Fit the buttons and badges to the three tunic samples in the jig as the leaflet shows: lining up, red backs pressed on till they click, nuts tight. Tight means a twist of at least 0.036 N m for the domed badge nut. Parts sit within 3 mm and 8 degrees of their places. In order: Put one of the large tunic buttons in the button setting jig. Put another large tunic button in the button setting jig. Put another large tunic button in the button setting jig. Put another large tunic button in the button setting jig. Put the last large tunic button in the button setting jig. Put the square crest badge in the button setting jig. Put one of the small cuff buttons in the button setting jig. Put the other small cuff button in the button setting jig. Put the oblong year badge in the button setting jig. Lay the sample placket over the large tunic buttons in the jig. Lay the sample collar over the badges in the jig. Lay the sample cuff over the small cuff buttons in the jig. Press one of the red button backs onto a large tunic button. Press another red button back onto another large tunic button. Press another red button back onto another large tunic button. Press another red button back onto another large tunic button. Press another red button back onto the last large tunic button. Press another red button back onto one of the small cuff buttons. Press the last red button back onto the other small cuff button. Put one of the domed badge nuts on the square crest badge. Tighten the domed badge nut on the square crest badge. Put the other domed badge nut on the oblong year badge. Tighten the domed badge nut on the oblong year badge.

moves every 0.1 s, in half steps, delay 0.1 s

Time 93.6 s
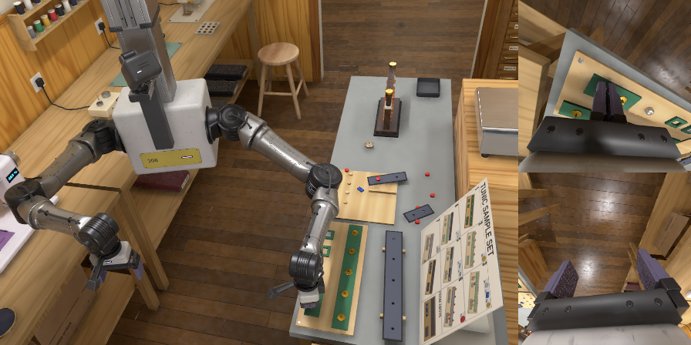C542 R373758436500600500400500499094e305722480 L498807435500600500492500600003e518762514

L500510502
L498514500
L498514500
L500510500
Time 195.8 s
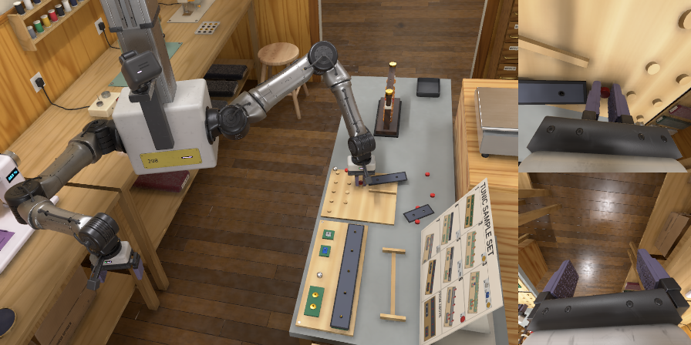C542 R373758436500600500400500499094e305723480 L556812562500600500401500511020e528706611

L500498500
L500488500
L500474500500500500524
L500448500
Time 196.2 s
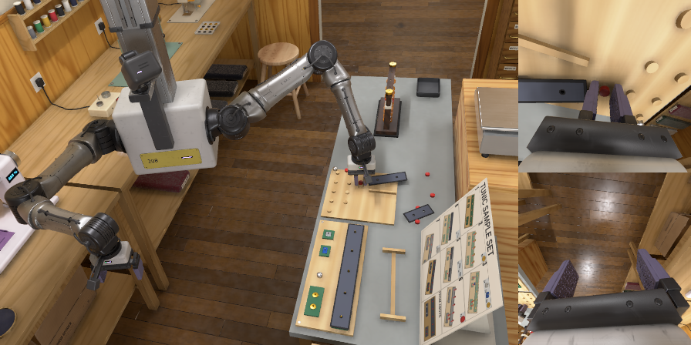C542 R373758436500600500400500499094e305723480 L556810562500600500401500511021e527706611

L502428500
L504438501502506500500
L511458499504514501500
L522480495506532499500
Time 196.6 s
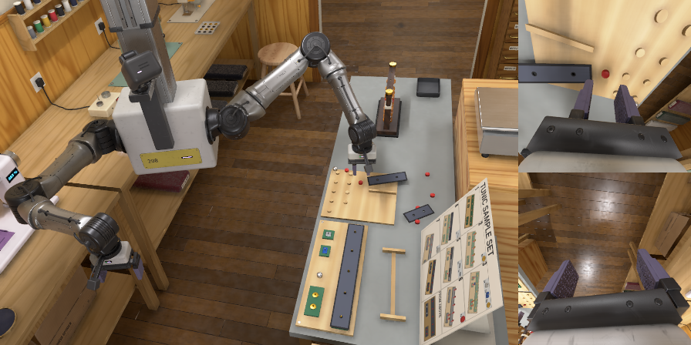C542 R373758436500600500400500499094e305723480 L556798562500600501401500514040e523700615

L534494494508552500500
L543500494514568501500
L549500494516576502500
L553500493517580504500
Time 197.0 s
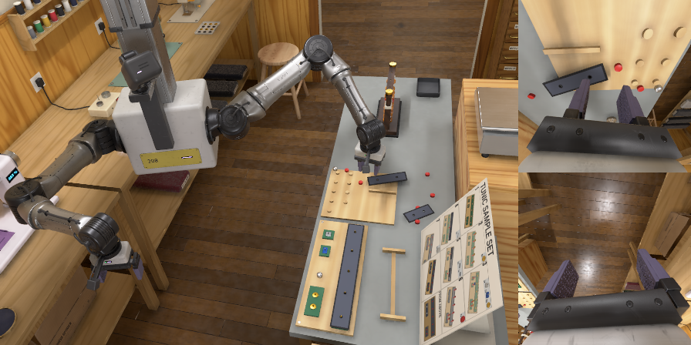C542 R373758436500600500400500499094e305723480 L564796561502600509415497553045e525702613

L553500493517580506500
L553500493518580509500
L551502494518578511500
L544504496516568510500
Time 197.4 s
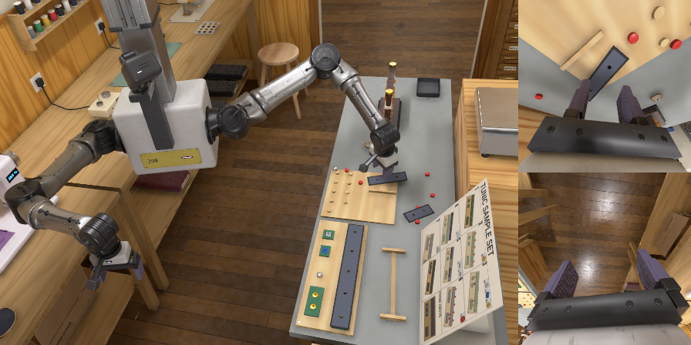C542 R373758436500600500400500499094e305723480 L576796559505598520461483591045e530707606

L535508498514554510500
L524516502509536506500
L514520503505518503500
L505522505502506500500
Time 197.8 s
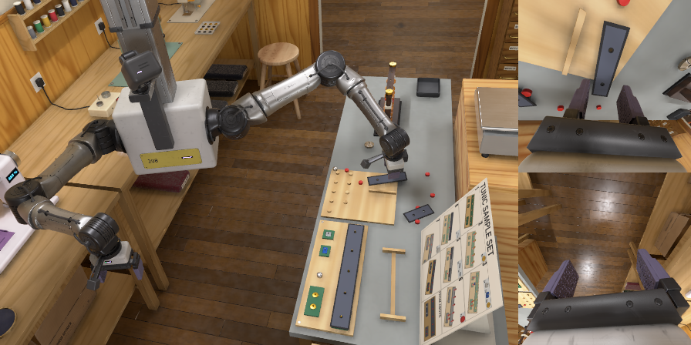C542 R373758436500600500400500499094e305723480 L583798559507596527496474596045e534711600

L502522507
L501520506
L501514504
L501508502
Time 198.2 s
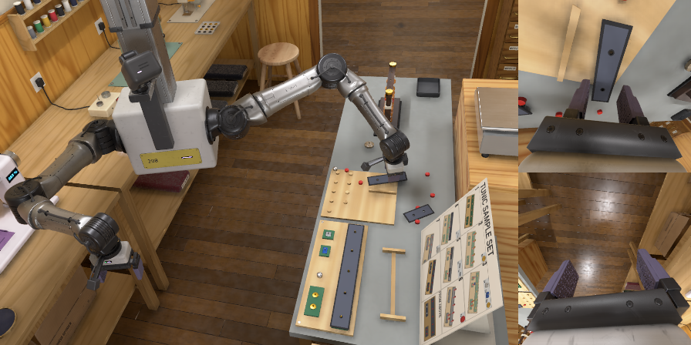C542 R373758436500600500400500499094e305723480 L583803561507596527497473596045e535713599

hold
hold
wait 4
L496504501
L491508502
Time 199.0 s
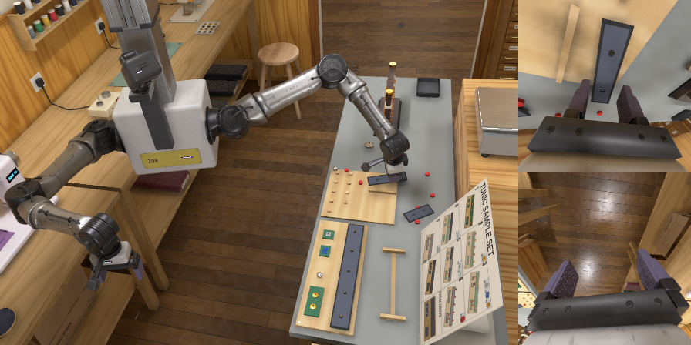C542 R373758436500600500400500499094e305723480 L583803561507596527497473596045e535713598

L495516505
L501524506
L502526507
L501520504
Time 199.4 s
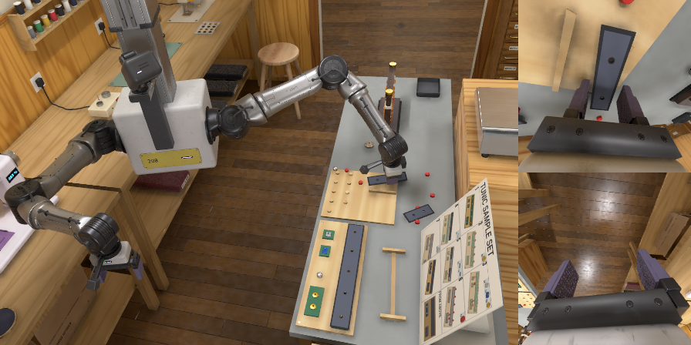C542 R373758436500600500400500499094e305723480 L583808562507596527497473596045e535714598

L499514504
L500508502500500500487
hold
hold
hold
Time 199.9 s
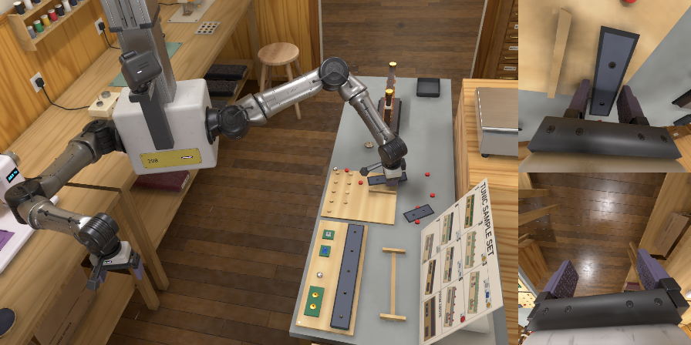C542 R373758436500600500400500499094e305723480 L583810563507596527497473596045e536715597

hold
hold
L500498500
L499488496500500500495
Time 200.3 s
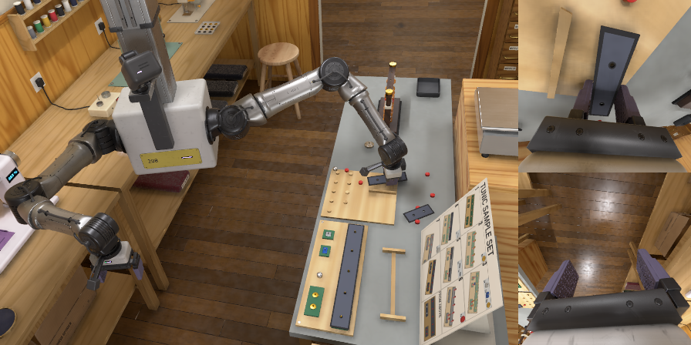C542 R373758436500600500400500499094e305723480 L583810563507596527497473596037e536715597

L498474493e495496513
L495460486
L488454481499496498500
L475468469495486497500
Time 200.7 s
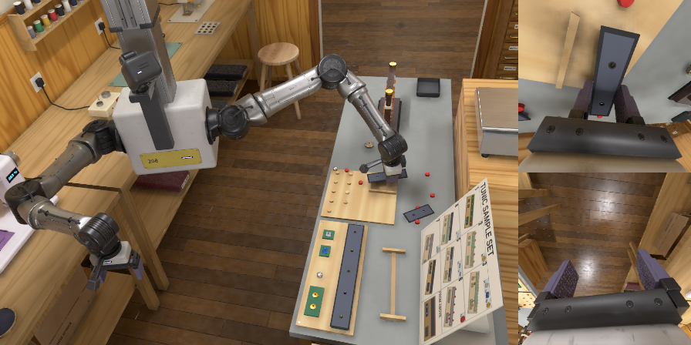C542 R373758436500600500400500499094e305723480 L582804560507596527497473596037e535714599

L460488455493478496500
L443500441491468496500
L429502429489460493500
L422500425489456493500
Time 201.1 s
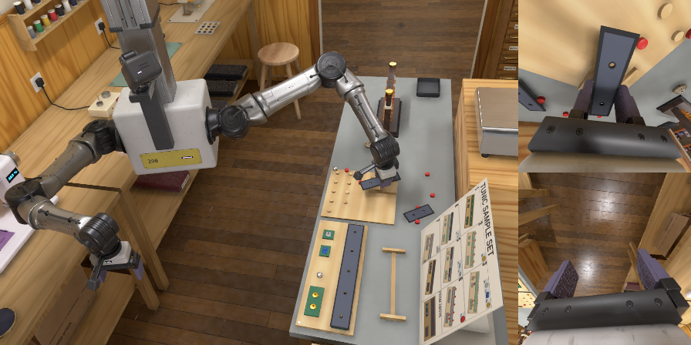C542 R373758436500600500400500499094e305723480 L572801549506597522477480595037e534712599

L420500423487456495500
L421502421487454495500
L423500421488454497500
L421500421488454497500
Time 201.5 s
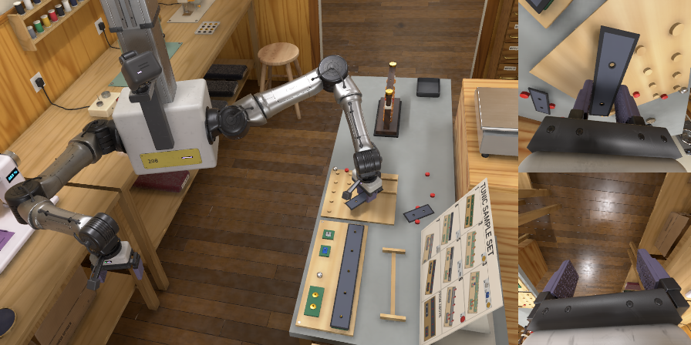C542 R373758436500600500400500499094e305723480 L554801532505599515445490583037e536713595

L420500423488454497500
L420500423488454499500e515540463
L422500423490454500500
L422500423490454500500
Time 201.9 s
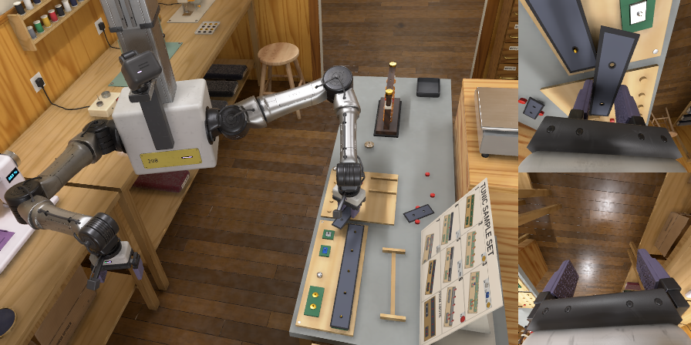C542 R373758436500600500400500499094e305723480 L537801515502600508420497560037e539720587

L424502424489456501500
L434504434491462502500
L447506448494470501500
L467510467496480501500
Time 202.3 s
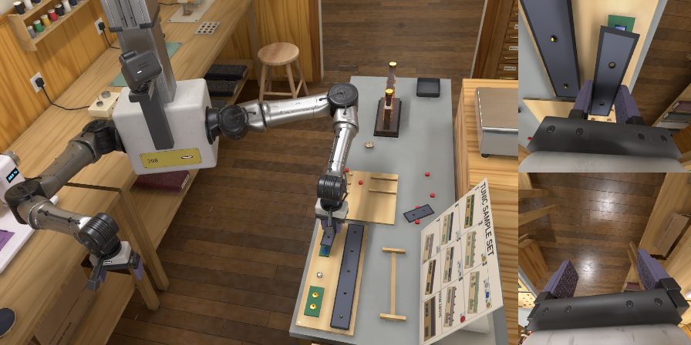C542 R373758436500600500400500499094e305723480 L521801500500600502406500533037e542729576

L485514486498490501500
L497516497
L500516500
L500512500
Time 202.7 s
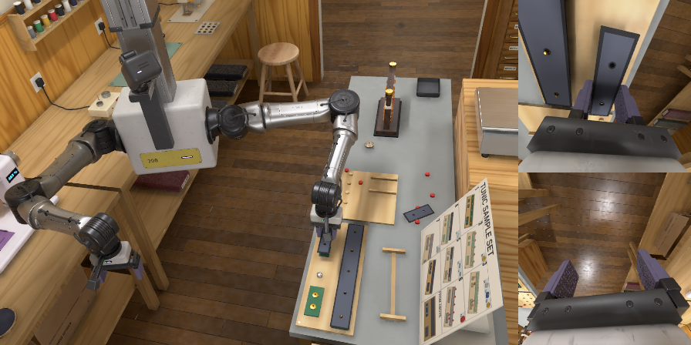C542 R373758436500600500400500499094e305723480 L518804497500600500404500527037e542733571

L500510500
L500506500
hold
hold
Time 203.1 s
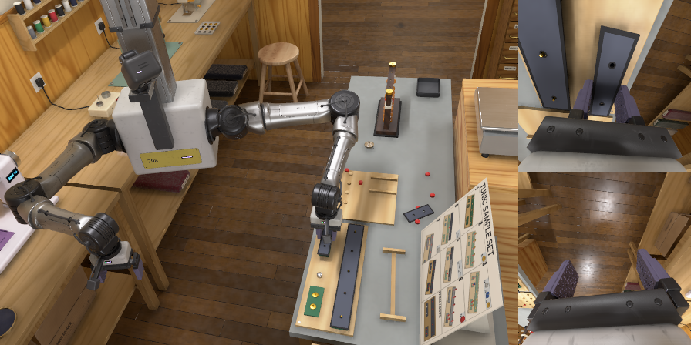C542 R373758436500600500400500499094e305723480 L518806497500600500404500527037e542733570

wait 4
L500500500500498500500
L500502498
L500506498
L500510500
L500512502
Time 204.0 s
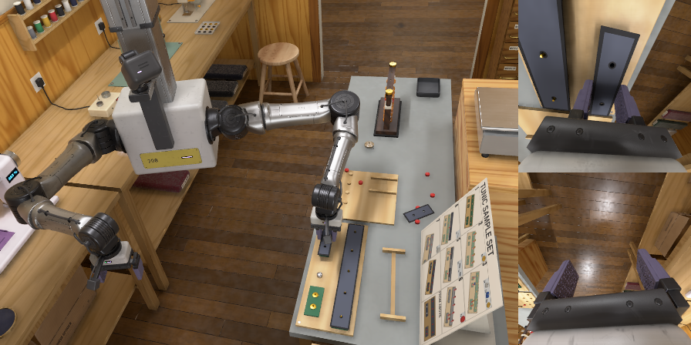C542 R373758436500600500400500499094e305723480 L518807497500600500403500526037e542734570

L500512500
L500510500
L500510500
L500508500
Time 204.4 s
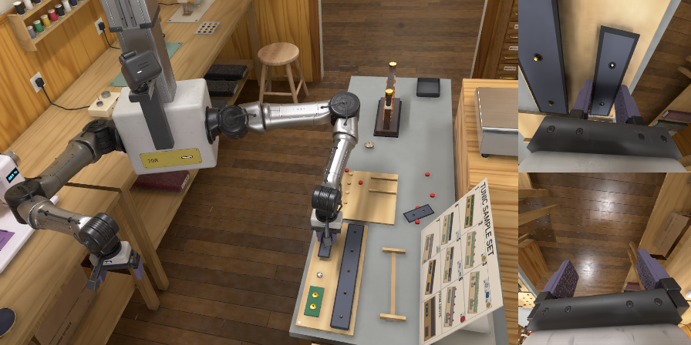C542 R373758436500600500400500499094e305723480 L518809497500600500403500526037e542734570

L500506500
hold
hold
hold
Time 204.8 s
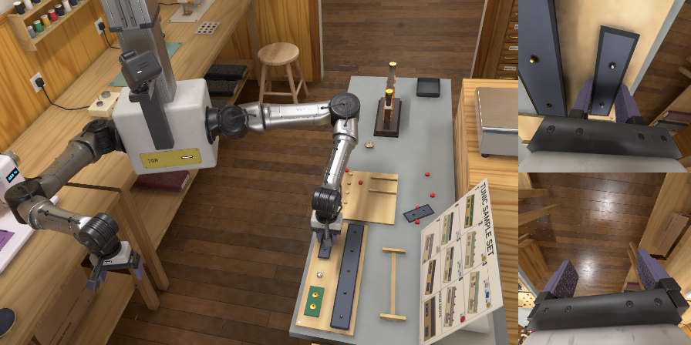C542 R373758436500600500400500499094e305723480 L518810497500600500403500526037e542735569

L500500500500500500510
L500500500500500500506
hold
hold
L500494500
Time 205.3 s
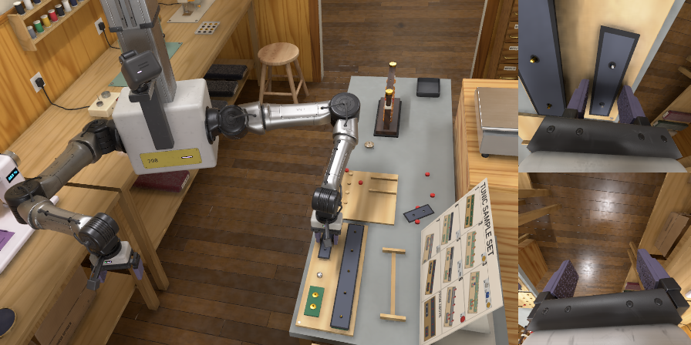C542 R373758436500600500400500499094e305723480 L518810497500600500403500526047e542735569

L500480500
L502466500500500500480
L506454499500498500500
L522460503500494500500
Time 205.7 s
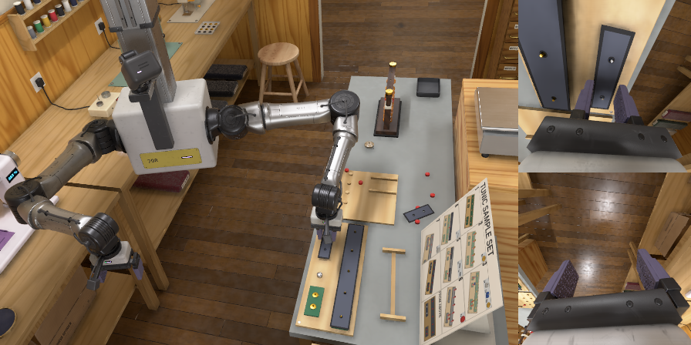C542 R373758436500600500400500499094e305723480 L518805497500600500403500526030e542734570

L546478507500488500500
L571494513500482500500
L593500517500476500500
L605500518500474500500
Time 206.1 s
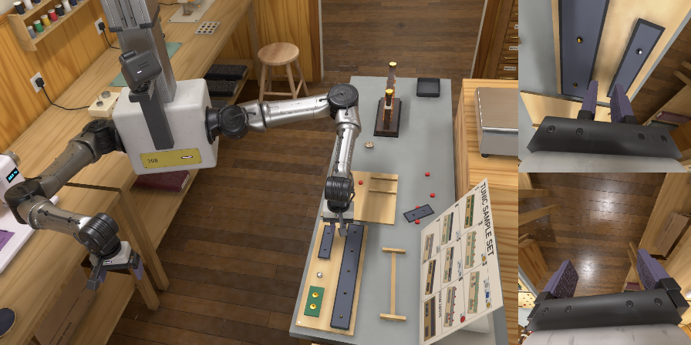C542 R373758436500600500400500499094e305723480 L530801499500600500401500515023e542729575

L611500519500472500500
L611500519500472498500e499500512
L611500519500472498500
L609500517498472500500
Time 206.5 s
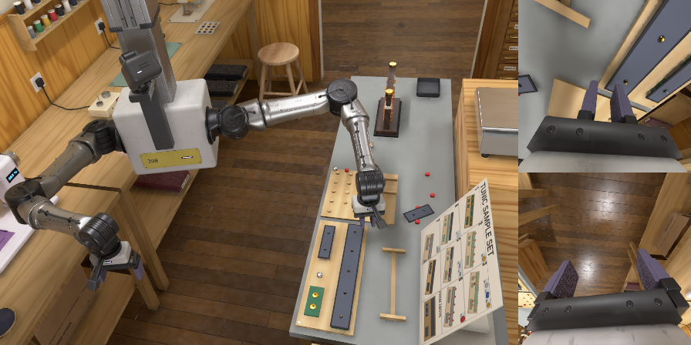C542 R373758436500600500400500499094e305723480 L554801503500600500400500494023e541727578

L609502517500472500500
L609502517500472498500
L609500517500472498500
L599502516500474498500
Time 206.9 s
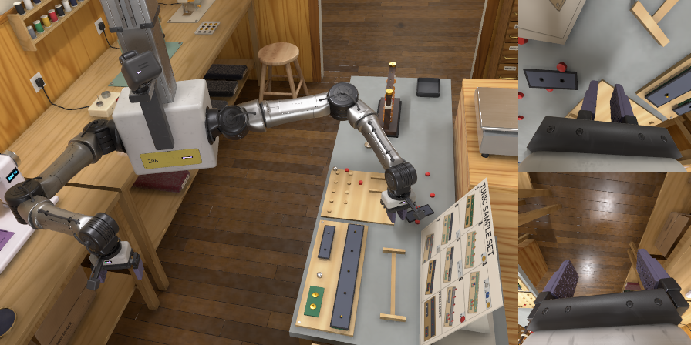C542 R373758436500600500400500499094e305723480 L579801507500600500404500473023e542729576

L583504514500478500500
L559510510500484500500
L532516504500492498500
L513520499500496498500
